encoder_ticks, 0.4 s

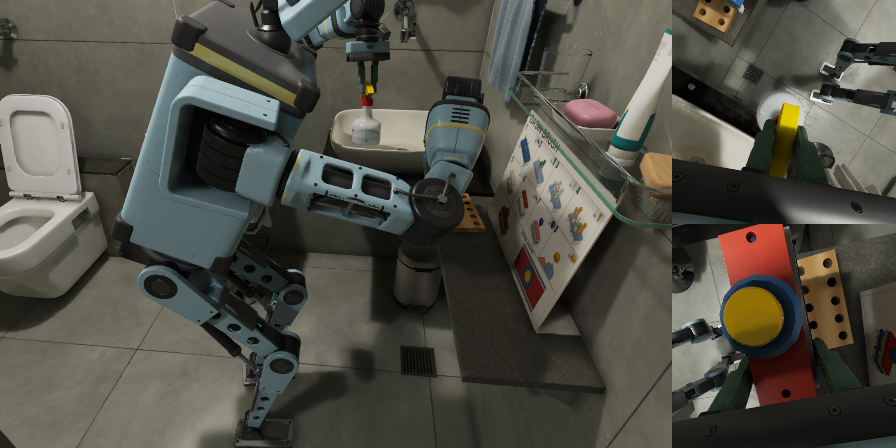R joints 99 10 -60 92 71 -102 -12, 510 18 150, 3 23 -97, 99 -11 1, 64. L joints 124 75 -65 130 117 -97 -20, 354 285 276, 3 -26 -97, -99 -16 1, 21. Torso joints 381. Base. Camera 196 -851 603, 5 82 -57, 100 -6 1
3169,2165,1369,3093,2858,883,1916,64,3455,2906,1309,3527,3382,939,1820,21,381,0,0,2048

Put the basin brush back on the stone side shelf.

3169,2167,1371,3096,2859,883,1917,54,3456,2906,1310,3528,3383,939,1822,0,381,-2,-2,2035
